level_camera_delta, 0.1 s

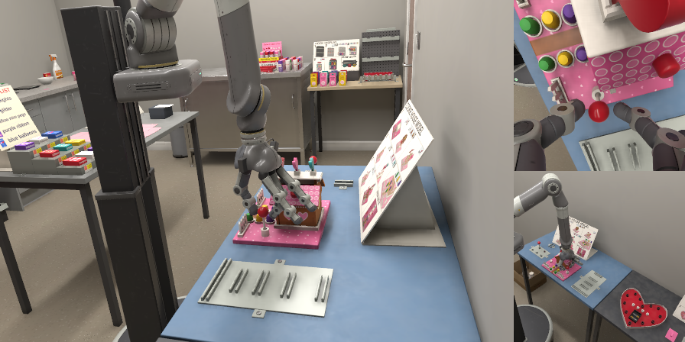R -24 458 967, 4 100 -3, 83 -5 -56, 36, tips 0 -31 176, 30 121 160, 0 29 178, -30 115 165. Base. Camera 546, -3 34 94, 100 9 0

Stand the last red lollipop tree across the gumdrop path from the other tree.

R500500500500500500501t500500500i500502498m500500500r500505496 B500500500
